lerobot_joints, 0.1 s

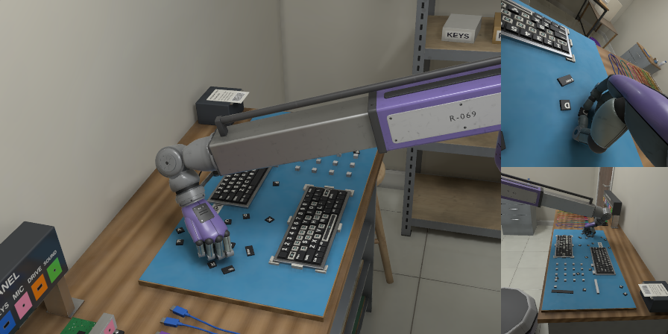R joints 10 76 305 26 -103 -135, 724 -52 11, 0 0 -100, -57 82 0, 0, tips 17 34 104, 19 59 104, 6 36 86, -8 32 78, -18 32 70. Torso joints 706. Base. Camera 570 942 872, 5 -84 -54, -100 -1 -8
{"j1.pos": 10.2, "j2.pos": 75.7, "j3.pos": 305.3, "j4.pos": 25.8, "j5.pos": -102.5, "j6.pos": -135.3, "grip.pos": 0, "thumb_x.pos": 17.5, "thumb_y.pos": 33.5, "thumb_z.pos": 104.2, "index_x.pos": 19.3, "index_y.pos": 59.4, "index_z.pos": 104.1, "middle_x.pos": 5.8, "middle_y.pos": 36.1, "middle_z.pos": 86.2, "ring_x.pos": -8.3, "ring_y.pos": 31.6, "ring_z.pos": 78.0, "little_x.pos": -18.0, "little_y.pos": 32.2, "little_z.pos": 70.2, "t1.pos": 705.9, "forward.pos": 0.0, "left.pos": 0.0, "turn_left.pos": 0.0}

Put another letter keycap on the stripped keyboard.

{"j1.pos": 10.3, "j2.pos": 75.7, "j3.pos": 305.4, "j4.pos": 25.8, "j5.pos": -102.5, "j6.pos": -135.3, "grip.pos": 0, "thumb_x.pos": 17.5, "thumb_y.pos": 35.4, "thumb_z.pos": 102.7, "index_x.pos": 19.2, "index_y.pos": 56.5, "index_z.pos": 102.6, "middle_x.pos": 6.3, "middle_y.pos": 35.1, "middle_z.pos": 83.7, "ring_x.pos": -8.3, "ring_y.pos": 30.6, "ring_z.pos": 75.0, "little_x.pos": -17.4, "little_y.pos": 31.7, "little_z.pos": 68.2, "t1.pos": 705.9, "forward.pos": 0.0, "left.pos": 0.0, "turn_left.pos": 0.0}
